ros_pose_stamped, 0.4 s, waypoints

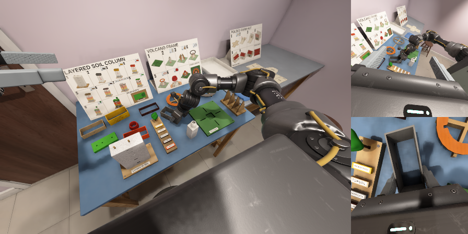R 530 -213 27, 35 23 -91, 55 -83 0, 58. L 425 100 475, 26 -92 -30, -95 -30 11, 110. Base. Head -25 52. Camera 119 -31 595, 56 -26 -79, -42 -91 0
right_pose: {position: {x: 0.5303, y: -0.2132, z: 0.0270}, orientation: {x: -0.935, y: -0.282, z: -0.206, w: 0.062}}
right_gripper: {position: 0.0581}
left_pose: {position: {x: 0.4249, y: 0.0996, z: 0.4749}, orientation: {x: 0.670, y: -0.448, z: 0.450, w: 0.385}}
left_gripper: {position: 0.1100}
base: {forward: 0.0000, left: 0.0000, turn_left: 0.000}
head: {pan: -0.428, tilt: 0.906}

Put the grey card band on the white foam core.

right_pose: {position: {x: 0.5295, y: -0.2160, z: 0.0378}, orientation: {x: -0.924, y: -0.314, z: -0.205, w: 0.070}}
right_gripper: {position: 0.0554}
left_pose: {position: {x: 0.4247, y: 0.0995, z: 0.4750}, orientation: {x: 0.670, y: -0.448, z: 0.450, w: 0.384}}
